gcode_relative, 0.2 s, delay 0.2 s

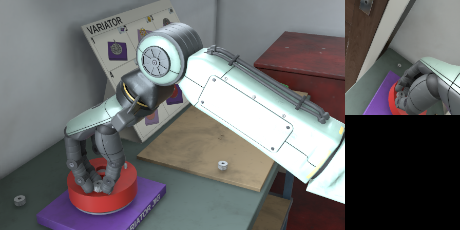R 610 27 893, 0 1 -100, 100 0 0, 10, tips 19 40 148, 31 68 150, 8 71 150, -13 49 71. Camera 237 451 1278, 44 -79 -43, -88 -48 0

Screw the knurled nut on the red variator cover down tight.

G91 G1 X-0.2 Y0.1 Z0.3 A0.1 B-0.2 C10.7 S13.4
M100 (thumb) -0.5 -2.1 0.2
M100 (index) 0.3 0.9 0.1
M100 (middle) 0.0 0.9 -0.4
